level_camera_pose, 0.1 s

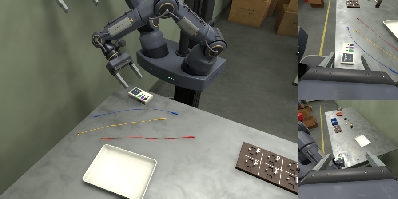R -242 264 824, 57 57 -60, -71 -1 -70, 110. L -70 580 805, 60 64 -47, -62 0 -79, 84. Camera 657, 0 65 76, 100 -1 0
R439566456557557440429499430110 L482645451560564453438500421084

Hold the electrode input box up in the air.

R440566456557557440429498430110 L483645451
